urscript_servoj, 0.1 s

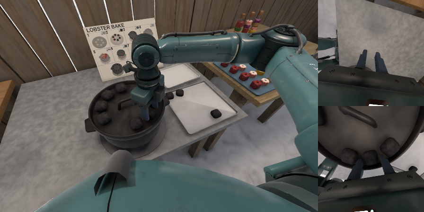R joints 90 28 -89 111 91 -91 36, 391 -63 174, 0 -1 -100, 73 -68 0, 51. L joints 114 75 -111 107 -84 90 -49, 413 388 208, 1 0 -100, 98 18 1, 24. Torso joints 321. Base. Camera 105 -19 526, 64 -16 -75, -25 -97 0
servoj([1.5733, 0.4847, -1.5543, 1.9301, 1.5802, -1.5960, 0.6204]) # right
rq_move(138) # right
servoj([1.9972, 1.3084, -1.9393, 1.8619, -1.4579, 1.5750, -0.8563]) # left
rq_move(200) # left
set_torso([0.321])
set_base([0.000, 0.000, 0.0000])

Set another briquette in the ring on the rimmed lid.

servoj([1.6171, 0.5567, -1.5087, 1.9548, 1.6412, -1.6453, 0.6377]) # right
servoj([1.9974, 1.3080, -1.9392, 1.8626, -1.4580, 1.5754, -0.8553]) # left
set_base([0.000, 0.000, -0.0001])
